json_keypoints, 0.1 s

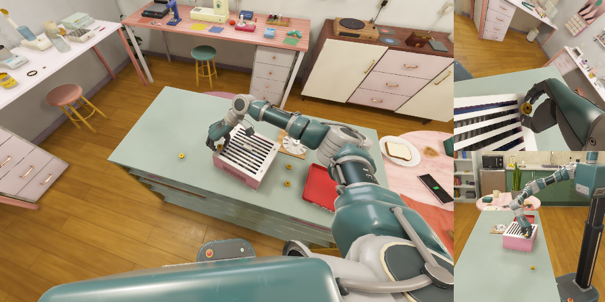R 519 -10 134, 1 0 -100, -24 97 0, 31, tips 16 24 124, 24 69 125, 6 70 125, -10 41 60, -22 40 55. Base. Head -5 58. Camera 123 -9 729, 53 -4 -85, -9 -100 0
{"arm": {"points": [517.9, -10.4, 254.0, 524.6, -34.9, 134.0, 512.6, 14.2, 134.0], "thumb": [15.8, 23.7, 124.1], "index": [23.5, 69.0, 125.2], "middle": [5.9, 69.5, 125.4], "ring": [-9.9, 40.5, 60.4], "little": [-21.7, 40.0, 55.0]}, "base": [0.0, 0.0, 0.000], "head": [-0.086, 1.012]}

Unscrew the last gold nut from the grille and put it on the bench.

{"arm": {"points": [517.5, -11.1, 254.3, 513.4, -35.0, 134.1, 523.1, 14.8, 134.6], "thumb": [15.7, 24.0, 124.1], "index": [23.7, 69.8, 125.2], "middle": [5.9, 69.4, 125.3], "ring": [-10.3, 41.0, 63.1], "little": [-21.0, 38.6, 58.0]}, "base": [0.0, 0.0, 0.001], "head": [-0.084, 1.009]}
